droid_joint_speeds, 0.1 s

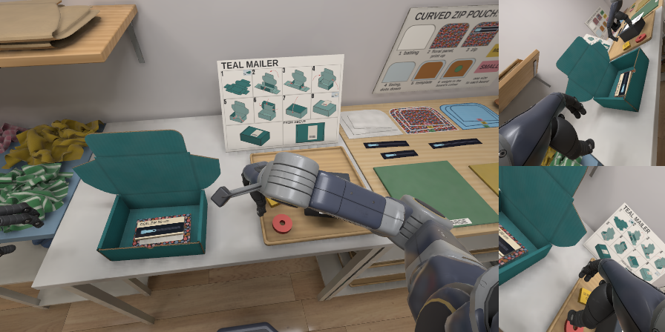R joints 31 55 -76 123 29 -102 58, 416 -60 942, 1 0 -100, 98 18 1, 64, tips 15 7 124, 24 86 125, 6 86 125, -10 40 66, -21 39 60. L joints 73 32 -9 102 75 -115 -64, 362 420 976, 37 -9 -93, -68 65 -33, 48, tips 15 -15 124, 24 -78 126, 7 -78 125, -10 -41 66, -21 -39 59. Torso joints 553. Base. Head -7 49. Camera 110 -9 1412, 65 -8 -75, -12 -99 0

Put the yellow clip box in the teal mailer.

[0.93, -0.05, -0.04, -0.37, 0.44, 0.93, -1.23, 0.33, 0.000, 0.000, 0.000, 0.000, 0.000, 0.000, 0.000, 0.000, 0.000, 0.000, 0.000, 0.000, 0.000, 0.000, 0.000, 0.00, -0.01, 0.00, 0.01, 0.00, 0.00, 0.00, 0.50, 0.000, 0.000, 0.000, 0.000, 0.000, 0.000, 0.000, 0.000, 0.000, 0.000, 0.000, 0.000, 0.000, 0.000, 0.000, 0.002, 0.000, 0.000, 0.00, 0.00, 0.00]
